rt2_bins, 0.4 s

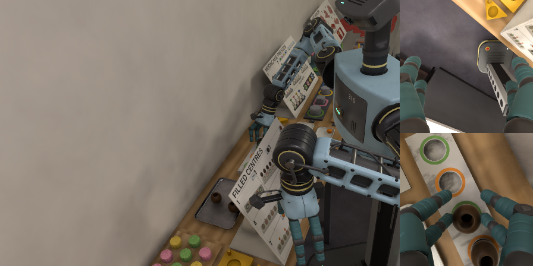R 334 -354 913, 44 24 -87, 48 -87 0, 35, tips 19 -26 131, 19 26 131, -19 27 131, -19 -26 131. L 394 380 1225, 0 0 -100, 0 -100 0, 112, tips 19 66 131, 19 -66 131, -19 -66 131, -19 66 131. Base. Camera 529 830 1823, 3 -83 -56, -98 9 -19

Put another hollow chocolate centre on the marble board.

0 129 128 122 128 128 128 174 128 128 128 128 128 128 128 127 127 128 128 128 128 128 128 128 128 128 0 128 128 128 128 128 128 128 128 128 128 128 128 128 128 128
